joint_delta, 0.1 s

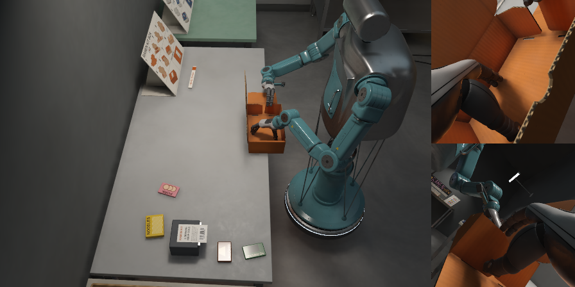R joints 17 31 -28 66 134 -78 -114, 380 -136 61, 6 83 -56, 4 56 83, 63, tips 16 8 125, 21 86 125, 5 86 125. L joints 23 20 -56 105 5 -66 34, 405 31 16, 3 0 -100, -90 44 -2, 96, tips 15 12 123, 21 -106 124, 4 -105 125. Torso joints 367. Base. Camera 570 1351 1485, 4 -65 -76, -100 -4 -2

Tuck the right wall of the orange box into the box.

R497501502507499507501501t500500500i500500501m500500500 L506497497475529486488493t500502499i500500500m501511503 B500499502
